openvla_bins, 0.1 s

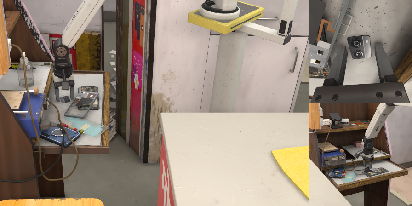R -322 -23 1521, -5 85 52, -93 15 -34, 40. Camera 798, 5 -85 -52

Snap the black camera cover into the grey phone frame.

128 128 128 128 128 128 131
